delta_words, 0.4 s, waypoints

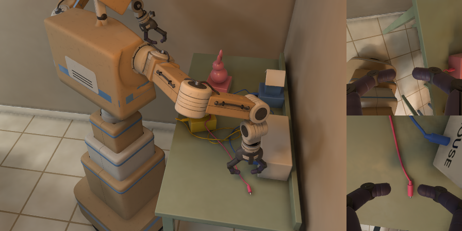R 239 1003 754, 1 100 0, 100 -1 0, 37, tips 0 -27 130, 0 26 130. L -87 906 1494, 45 89 4, 85 -41 -35, 22, tips 0 19 131, 0 -19 130. Base. Camera 1056, -1 68 73, 100 2 0

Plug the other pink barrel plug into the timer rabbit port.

R right 12 down 20 near 27 ccw 4 close 12t500506500i500495500 L away 1 tipaway 0i500499501 B500500500
